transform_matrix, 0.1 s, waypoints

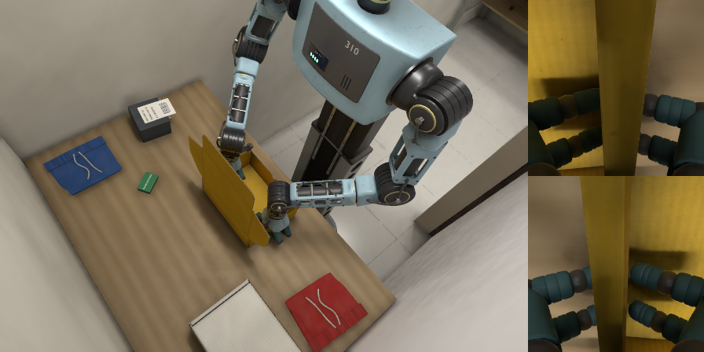R 285 -148 15, 0 -9 -100, 1 100 -9, 11, tips 19 -9 108, 19 18 108, -19 18 108, -19 -9 108. L 286 114 8, 0 10 -99, 1 99 10, 5, tips 19 6 107, 19 -15 106, -19 -15 106, -19 5 106. Base. Camera 693 360 1129, -39 -33 -86, -78 62 12
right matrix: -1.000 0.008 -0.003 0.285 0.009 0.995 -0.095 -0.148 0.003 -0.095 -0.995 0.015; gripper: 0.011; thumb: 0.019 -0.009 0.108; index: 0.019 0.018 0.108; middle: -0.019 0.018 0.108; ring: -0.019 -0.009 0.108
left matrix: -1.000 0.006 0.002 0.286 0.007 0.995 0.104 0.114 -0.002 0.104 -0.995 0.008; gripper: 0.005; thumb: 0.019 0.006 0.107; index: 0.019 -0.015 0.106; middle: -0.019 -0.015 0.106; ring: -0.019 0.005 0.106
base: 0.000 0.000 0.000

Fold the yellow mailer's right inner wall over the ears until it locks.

right matrix: -1.000 0.008 -0.004 0.286 0.009 0.999 -0.039 -0.147 0.004 -0.039 -0.999 0.014; gripper: 0.028; thumb: 0.019 -0.023 0.109; index: 0.019 0.025 0.110; middle: -0.019 0.025 0.110; ring: -0.019 -0.024 0.109
left matrix: -1.000 0.006 0.000 0.288 0.006 0.999 0.050 0.116 0.001 0.050 -0.999 0.009; gripper: 0.009; thumb: 0.019 0.009 0.107; index: 0.019 -0.018 0.106; middle: -0.019 -0.019 0.106; ring: -0.019 0.009 0.106
